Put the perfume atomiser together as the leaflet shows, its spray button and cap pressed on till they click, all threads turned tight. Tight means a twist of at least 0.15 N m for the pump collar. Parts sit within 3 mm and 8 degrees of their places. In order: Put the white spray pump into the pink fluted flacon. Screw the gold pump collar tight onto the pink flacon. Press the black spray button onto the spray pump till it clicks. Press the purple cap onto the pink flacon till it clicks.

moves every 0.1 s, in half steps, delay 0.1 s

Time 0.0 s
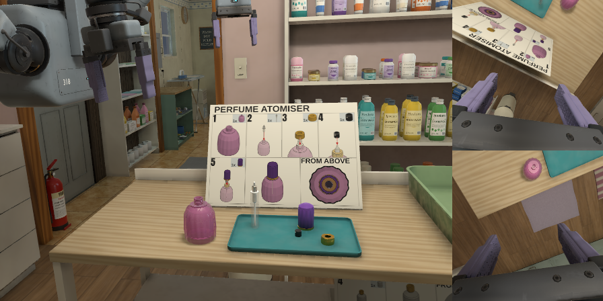C515 R455528434510599505593492464094e373451431 L510505544504599487401503488094e449444605

hold
B500498501
B499494504
B499489508
B498483512
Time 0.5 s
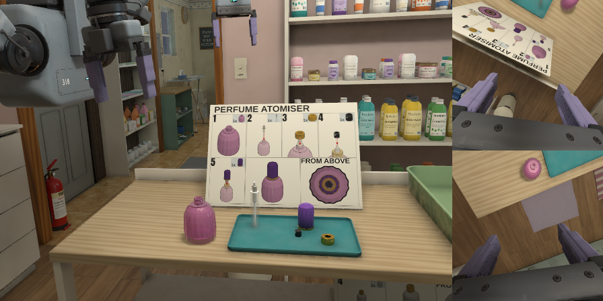C515 R456528433510599505593492465094e374451430 L510505544505599487401503487094e448444604

B498477516
B497471520
B497466523
B497461527
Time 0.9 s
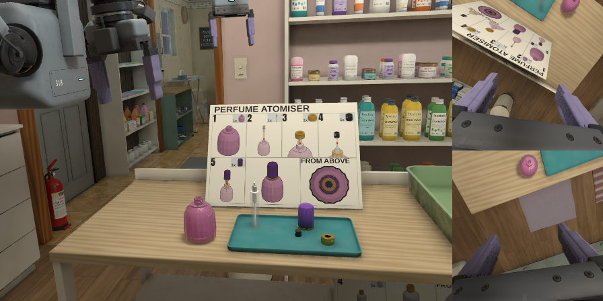C515 R460528427510599505595492470094e377451421 L508505541505599487402503482094e443444598

B497457530
B496453533
B496448536
B496444539
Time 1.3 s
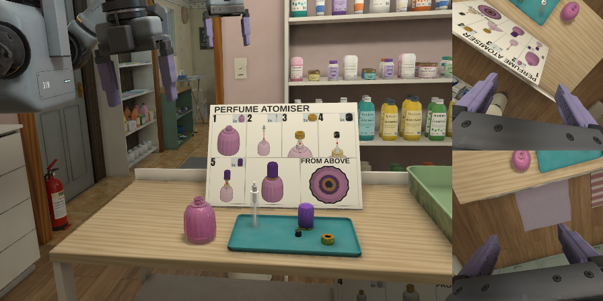C515 R468528417509599506597492479094e386451404 L504505535507599488404503472094e435444586

B496441541
B495438544
B495435546
B496433547
